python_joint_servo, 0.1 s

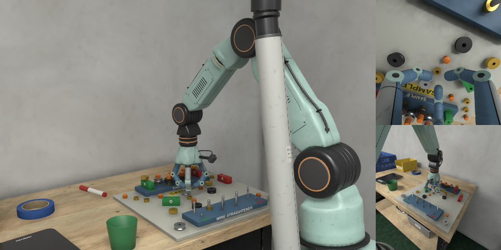R joints -8 21 107 -1 44 -72, 448 62 47, -1 0 -100, 16 99 0, 26, tips 0 -21 132, 18 11 133, -18 11 132. Torso joints 271. Base. Camera -599 803 509, 80 -57 -19, -58 -81 -2
arm.servo_j([-0.133, 0.370, 1.874, -0.023, 0.766, -1.261])
arm.gripper.move(0.026)
arm.move_thumb(0.000, -0.021, 0.132)
arm.move_index(0.018, 0.011, 0.133)
arm.move_middle(-0.018, 0.011, 0.132)
torso.move(0.271)
base.move(0.000, 0.000, 0.000)

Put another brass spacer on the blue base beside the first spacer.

arm.servo_j([-0.133, 0.385, 1.881, -0.029, 0.738, -1.196])
arm.move_index(0.018, 0.011, 0.132)
arm.move_middle(-0.018, 0.010, 0.132)
